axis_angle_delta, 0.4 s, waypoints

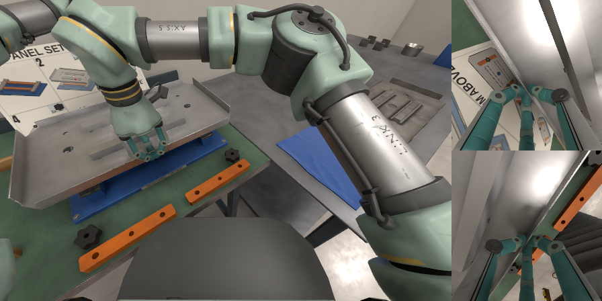R 378 180 979, 0 0 -100, -81 -59 0, 0, tips 0 -9 146, 5 4 146, -5 4 146. L 623 359 980, 1 0 -100, -80 -60 -1, 0, tips 0 9 146, 5 -4 146, -5 -4 145. Base. Head 0 48. Camera 108 4 1295, 66 0 -75, 0 -100 0

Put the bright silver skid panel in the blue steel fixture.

right position: 0.1 -0.3 -0.3; rotation: 0.72 -0.70 0.02 0.6; gripper: 3.4; thumb: 0.0 2.5 -1.7; index: -3.1 -1.9 -2.9; middle: 3.0 -1.8 -2.8
left position: 0.1 -0.3 -0.3; rotation: 0.18 -0.66 0.73 0.1; gripper: 3.2; thumb: 0.0 -2.5 -1.8; index: -2.9 1.8 -2.8; middle: 2.8 1.7 -2.6
base: 0.0 0.0 0.0
